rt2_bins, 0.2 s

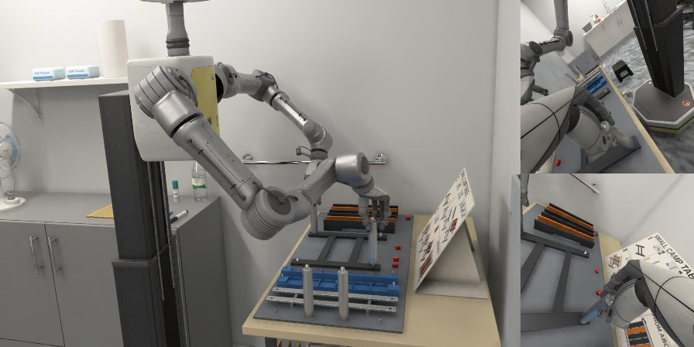R 579 96 150, 0 0 -100, 58 81 -1, 16, tips 16 34 134, 24 66 135, 6 67 135, -11 61 131. L 370 378 144, 0 0 -100, 10 99 0, 16, tips 16 -33 133, 25 -64 135, 6 -67 135, -11 -61 132. Base. Camera 578 -1435 687, -21 95 -23, 98 20 -6

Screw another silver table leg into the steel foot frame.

0 128 128 129 128 128 128 252 127 128 128 128 128 128 128 128 128 128 128 128 128 128 128 128 128 128 254 127 128 128 128 128 128 128 128 128 128 128 128 128 128 128
